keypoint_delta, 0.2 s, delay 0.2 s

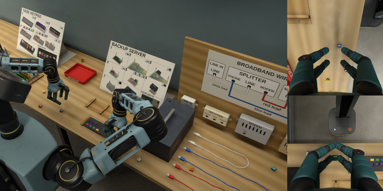R -137 971 739, -20 93 -31, -84 0 55, 0, tips 19 -6 130, 19 7 131, -19 12 131, -19 -13 131. L -457 987 1023, 0 100 0, -55 0 -84, 29, tips 19 22 131, 19 -23 131, -19 -22 131, -19 22 131. Base. Camera 1872, 0 69 73, 100 0 0

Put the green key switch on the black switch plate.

R501500499499500501499500501t500503499i500496498m500495498r500505498 L501499499501501504497501497t499500500i500500500m500500500r500500500 B499558500
